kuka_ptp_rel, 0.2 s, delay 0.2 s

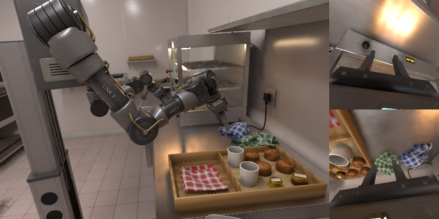R joints 26 0 -6 94 -30 -96 44, 620 -202 130, 42 -6 -91, 15 99 0, 44. L joints 2 3 -2 121 -8 -90 14, 503 254 116, 54 2 -84, -4 100 0, 50. Torso joints 944. Base. Camera 179 -888 456, 25 92 -30, 96 -28 -7

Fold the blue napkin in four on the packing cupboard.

R: PTP_REL {A1 -0.23, A2 0.13, A3 -1.28, A4 0.14, A5 0.02, A6 1.08, A7 0.45}
L: PTP_REL {A1 -0.36, A2 0.08, A3 -0.09, A4 0.68, A5 -0.01, A6 -0.15, A7 0.13}
